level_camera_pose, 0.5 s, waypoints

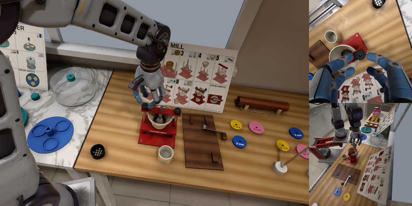R 10 503 457, 0 100 0, -81 0 59, 29, tips 18 -23 147, 18 22 147, -18 22 147, -18 -22 146. Base. Camera 708, 5 75 66, 100 -7 0
R502626364500600500419500559029t500500500i500500500m500500500r500500500 B500500500

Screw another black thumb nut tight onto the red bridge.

R498628365500600500413500450029i500500501
